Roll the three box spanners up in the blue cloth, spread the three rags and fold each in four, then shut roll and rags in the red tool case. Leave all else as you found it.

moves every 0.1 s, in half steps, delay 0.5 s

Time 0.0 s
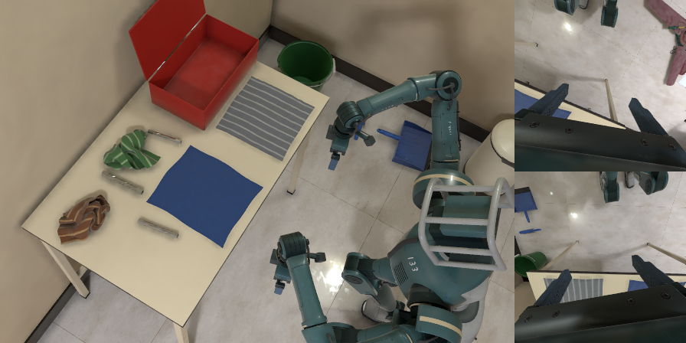C562 R589891481500600501474501403110e660832508 L547896381501600499475500403110e572853312

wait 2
R502498504500502500500
R505498508499504502500
R508496513496506502500
R511494517496510502500e523502505
R514494519496512502500e528500504
R517492521495514504500e533508507
R520494525492516505500e539512509
R523494527490516505500e543516511
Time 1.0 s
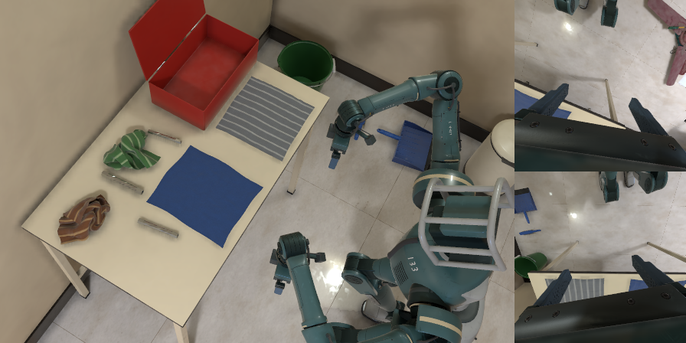C562 R590890482499600500473500404110e661833508 L547896381501600500475500403110e572853312

R526496526488518504500e546520513
R527498525487520506500e546526513
R526500522484520506500e546532513
R525502516482518505500e545538515
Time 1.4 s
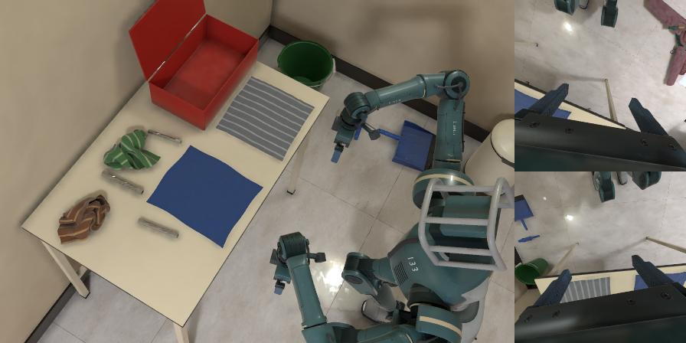C562 R593889487496600496463495407110e667834510 L547896381501600500475500403110e572853312

R526506512480516506500e542544516
R523510505477516506500e538548515
R518512498475514505500e532554516
R514514490473510504500e525558516
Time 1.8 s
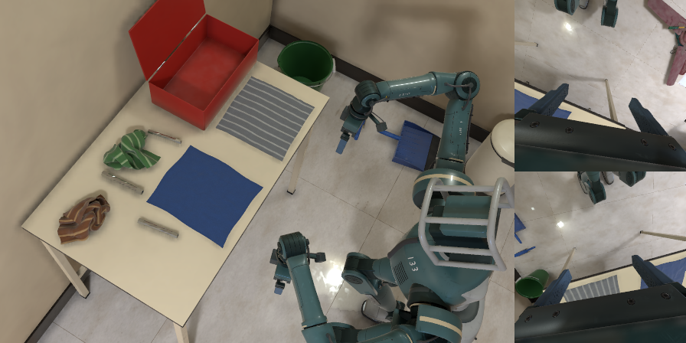C562 R599888493490599487450484415110e677839513 L547896381501600500475500403110e572853312

R511514483472508503500
R505514474472504503500
R499512466472500503500e499566516
R494510458472496503500e491574518
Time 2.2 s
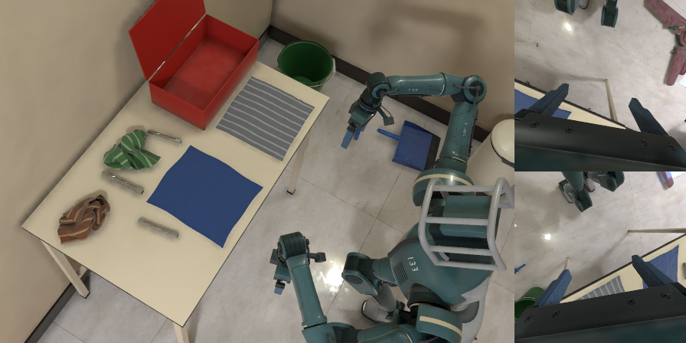C562 R604889495482595473441468426110e687849516 L547896381501600500475500403110e572853312

R492506450473492501500e477566516
R488504445474490500500e466556516
R484504444478486500500e456556512
R479506448486484500500e443548510 Le500500500
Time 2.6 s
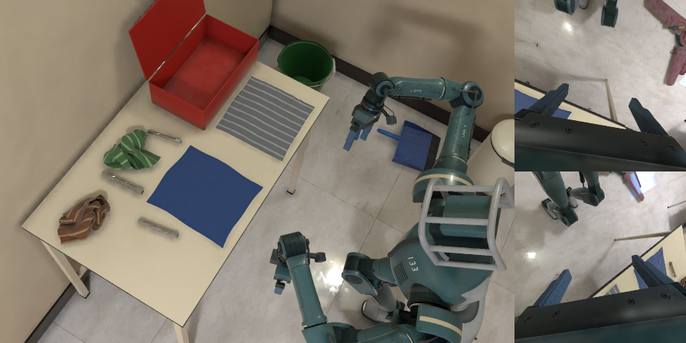C562 R606893491478586454439451438110e691862520 L547896381501600500475500403110e572853312

R472510455494482498500e430538509
R461512458501480498500e413536505
R454514460508480498500e411520501
R458514463514480500500e412508495
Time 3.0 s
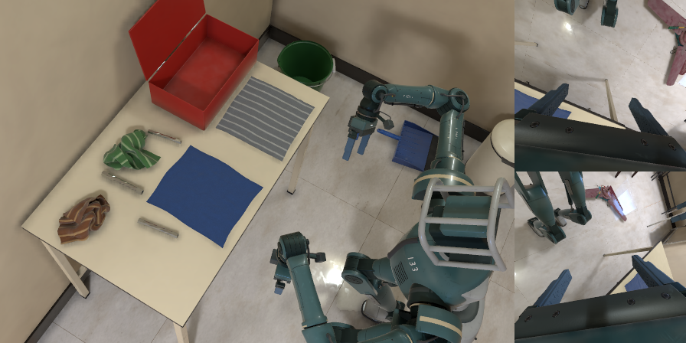C562 R604894480480574436443438446110e686876523 L547896381501600500475500403110e572853312

R459510461519480500500e413496491
R460508459522482500500e412482485
R462504463526484500500e417470481
R464500467528484501500e423464478
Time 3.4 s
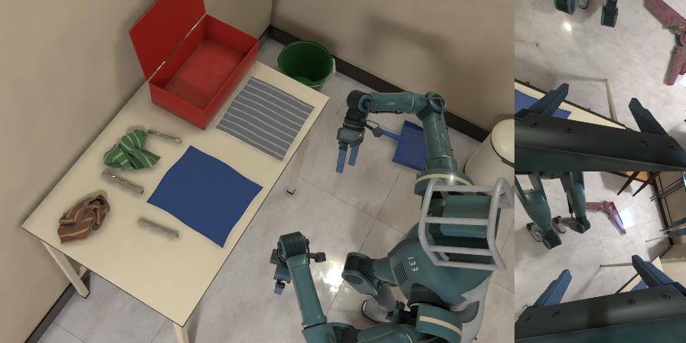C562 R597897470491572431450437441110e671886525 L547896381501600499475500403110e572853312

R468498469529486503500e433458475 Le498498499
R471500474531488504500e441456473
R473498480531490504500e448452471
R475494486531492504500e458452473
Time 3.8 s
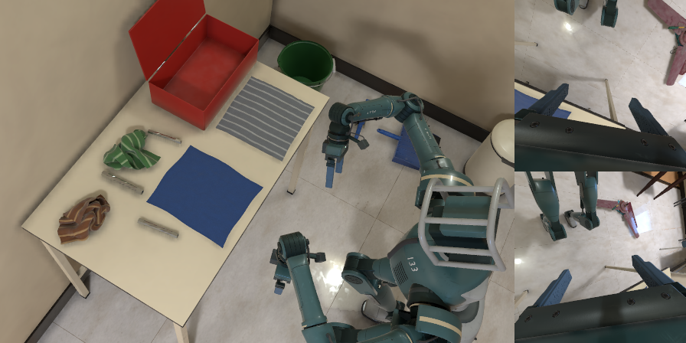C562 R588899461501581442460447425110e651885523 L547896381501600499475500403110e572853312

R478490490530494505500e464454471
R479490491527496506500e469452470
R482492495526498505500e475456472
R485490497521498504500e480464475
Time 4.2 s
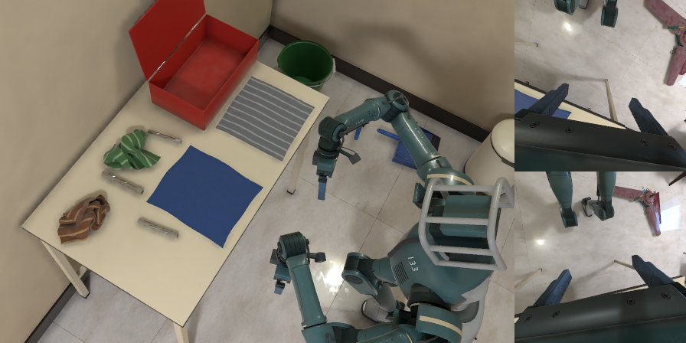C562 R581899455505593463469466411110e635876517 L547896381501600499475500403110e572853312

R487490498518498505500e486472481
R490492501515498503500e489476483
R493494500512500503500e493482488
R496496499508500503500
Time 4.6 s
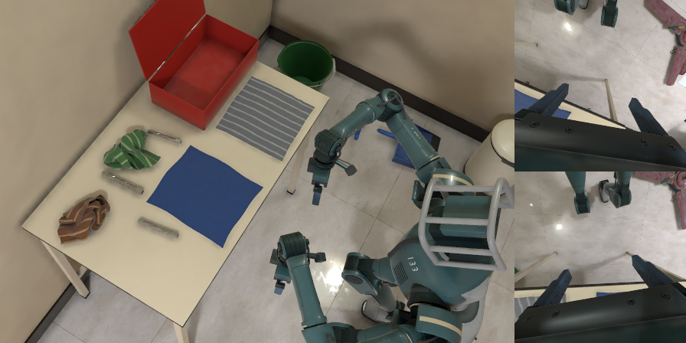C562 R576897453503599484473486405110e627865510 L547896381501600499475500403110e572853312

hold
hold
hold
B504501498
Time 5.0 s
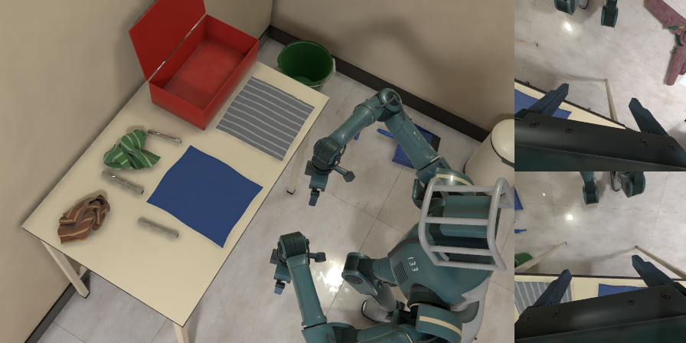C562 R573895453501600498475498403110e623858506 L547896381501600499475500403110e572853312

B513502495
B524504491
B533505487
B541507484
B549508481
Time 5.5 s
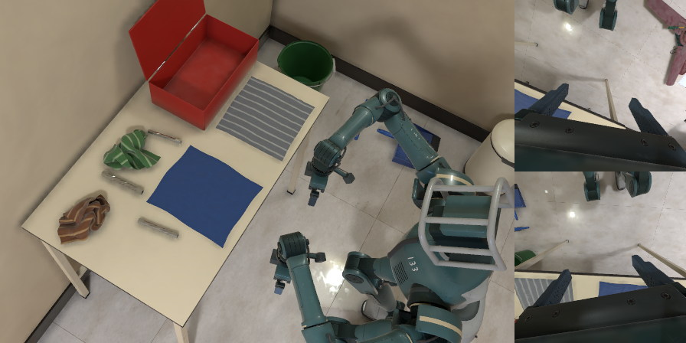C562 R573895452500600500475500403110e622857505 L547896381501600499475500403110e572853312

B555508479
B560509477
R499500502 B563510476
B565510475
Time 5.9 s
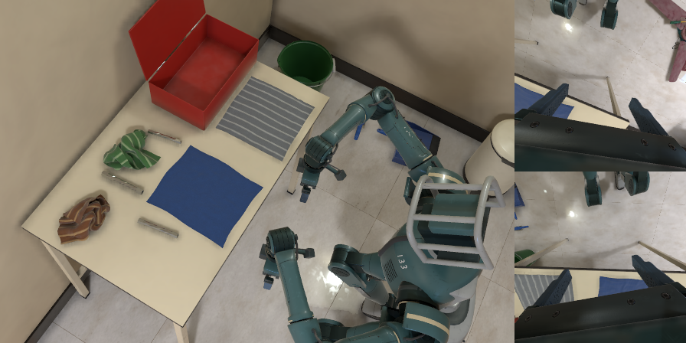C562 R565895456500600500472500404110e616857507 L538896385501600500472500404110e561853315

B565510475
B565509475
B562509476
B557509477
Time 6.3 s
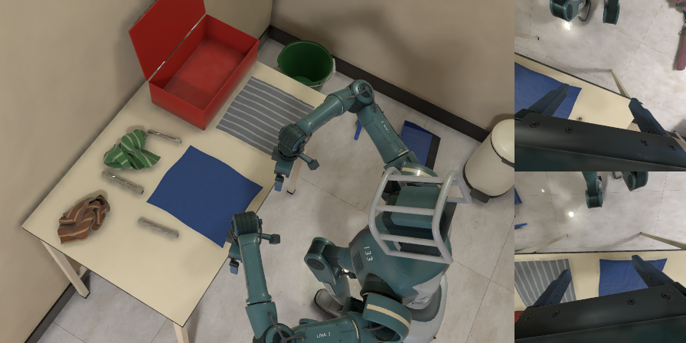C562 R545895465500600500466500406110e599857513 L514896396501600499466500406110e532853325

B551508479
B545507483
B537506486
B528504489
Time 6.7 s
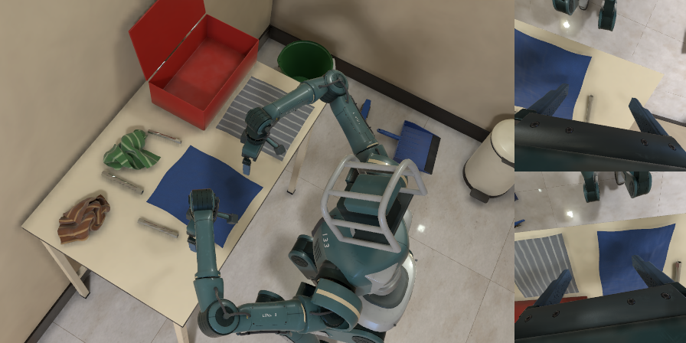C562 R522895478500600500459500409110e580857521 L485896412501600499459500409110e498853339

B518503493
B508501497
hold
hold
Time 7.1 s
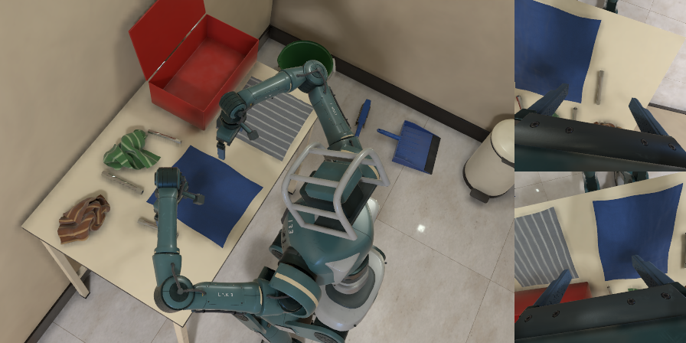C562 R505895490500600500453500412110e565857529 L464896426501600499453500412110e472853353

hold
hold
hold
R470512514501496503490 L498518499500498500491
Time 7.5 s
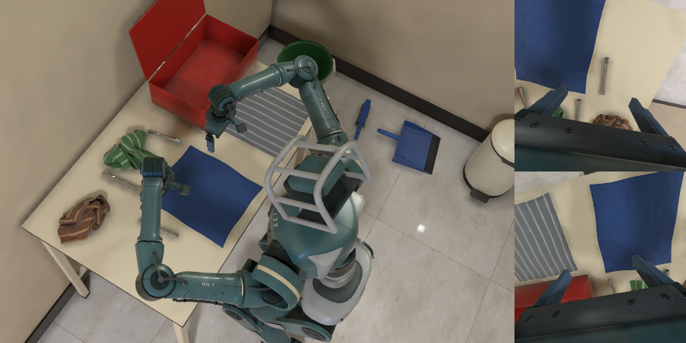C562 R498895495500600500451500413110e559857533 L455896432501600499451500413110e462853359

R439524527503492507479 L495536497500496500481
R429532532505490508500 L491544496500496500500
R430530531505490508481 L492542497500496500483
R430530531503492509500 L495540497500496500500
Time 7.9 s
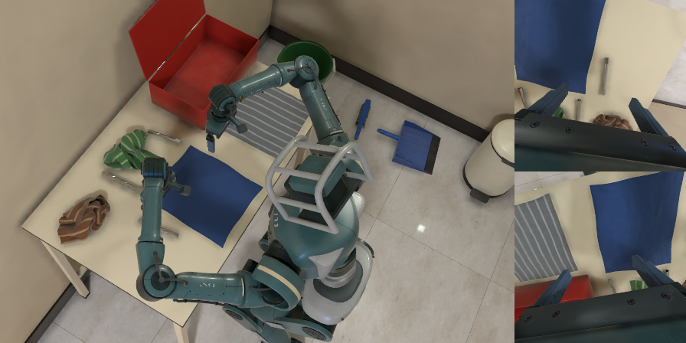C562 R498895495500600500451500413110e560857532 L456896432501600499451500413110e462853359

R430530531503492509489 L493542496500496500490
R433532530503490507500 L492542497502494501500
R434536531503490507490 L495542497500494500490
R438542529503492507500 L493540496500496500500
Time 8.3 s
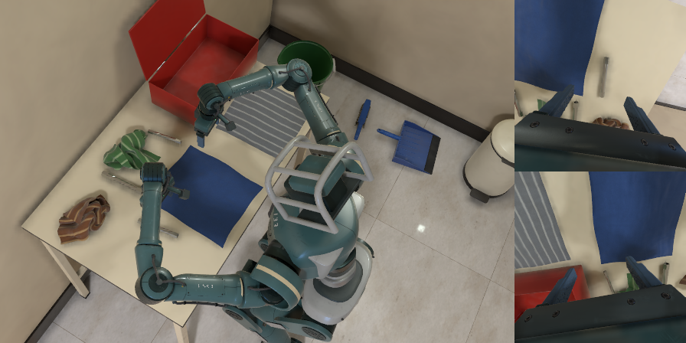C562 R486900501496600502456500410085e555860531 L455903431501600499453500412087e461856358

R440546525503494507492 L492540497500496500490
R441550524503494507500 L492540497502496501500e498512496
R443554525501494506492 L495542497502496501490e499510494
R445554526501494506500 L495542497500496500500
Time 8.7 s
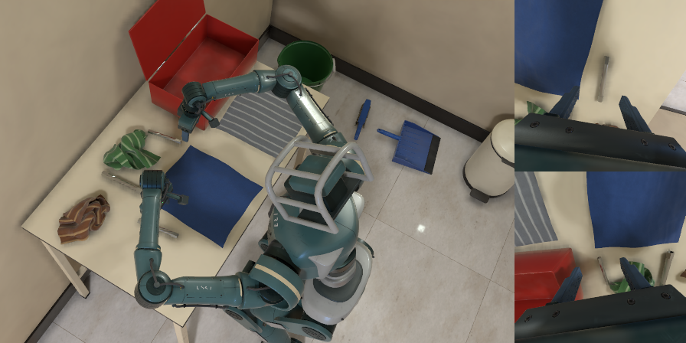C562 R471907507491600504462500407065e547864527 L453913430500600500457500410068e460860356

R449550524501494506500 L495538497500496500500
R470530514 L494524498
R491510503
hold
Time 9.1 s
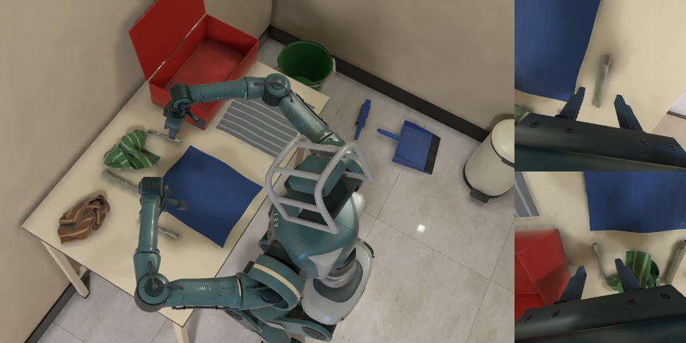C562 R458917514486599505467500406049e540869523 L452922430500600500460500409050e459864356

hold
R495512504500502500500 L501510498
R493524507500506500500 L503520499
R493532507500506500500 L500526500
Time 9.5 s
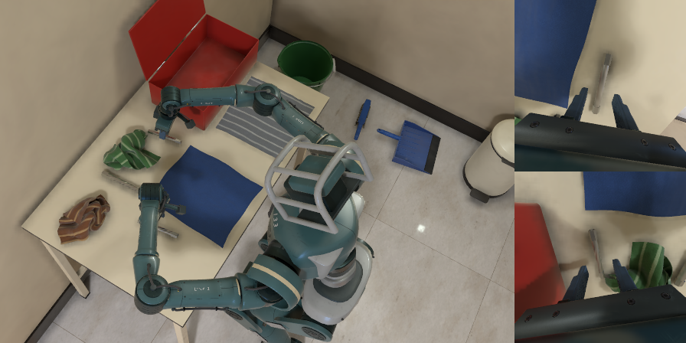C562 R450926518484599505470500405045e533875517 L451929429500600500462500408045e459867355

R492530509502506501500 L500524500
R490528508502506501500 L500524500
R493528507500506500500 L500522500
R495518504 L500514500
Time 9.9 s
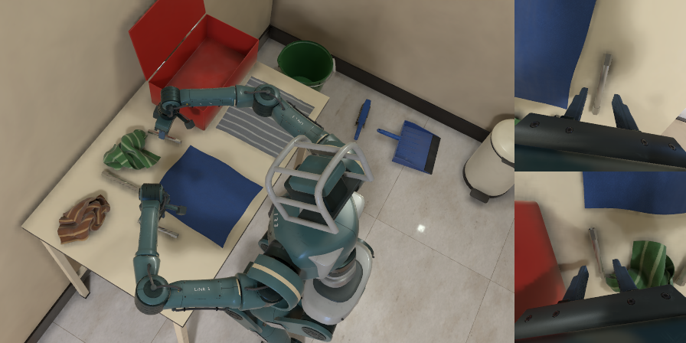C562 R449928518484599505469500405045e533875517 L451930429500600500461500408045e459867355

R499504502
hold
hold
L500500500
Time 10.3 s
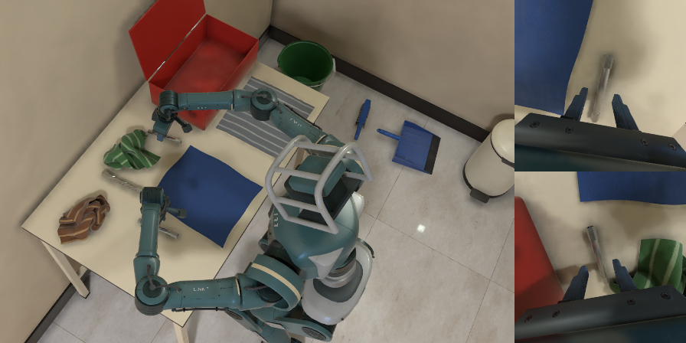C562 R448934520484598507464500407045e531879515 L451935429500600500461500408045e458870355

L500502500
L500506500500498500500
L500508500
L500506500
L500506500
L500508500
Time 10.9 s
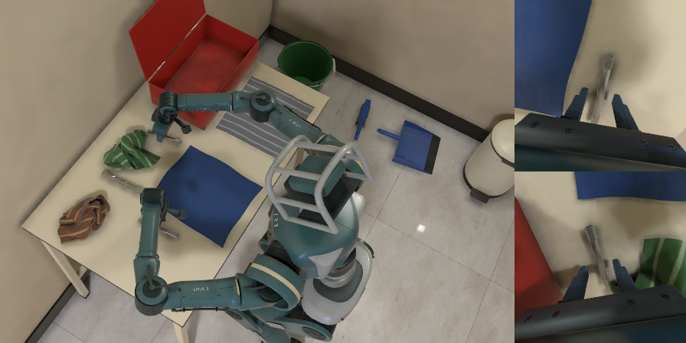C562 R447936521484598507464500407045e531880514 L451937429500600500461500408045e458870355

L500508500
L500506500
L500506500
L500506500
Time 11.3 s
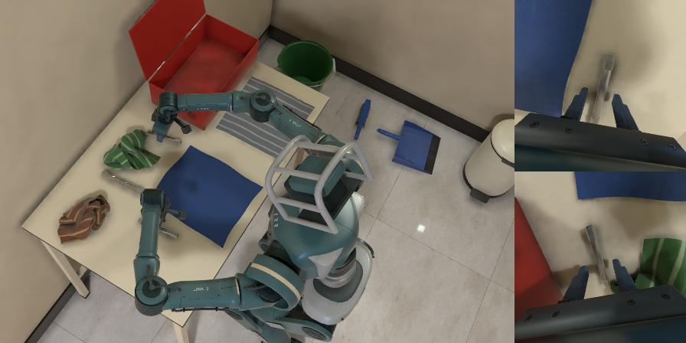C562 R447936521484598507464500407045e531880514 L451938429500600500462500407045e458871355

L500508500
L500508500
L500506500
L500500500
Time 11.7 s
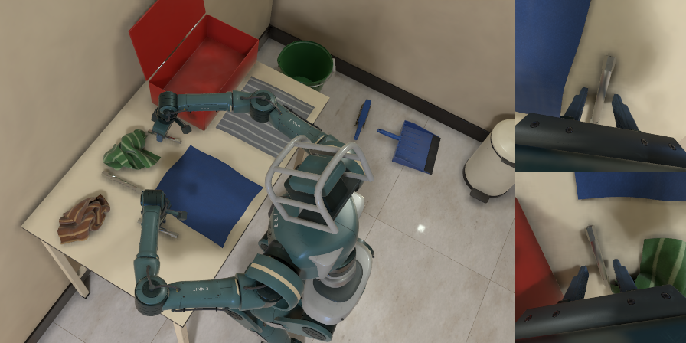C562 R447936521484598507464500407045e531880514 L451939429500600500462500407045e458872356

hold
hold
hold
hold
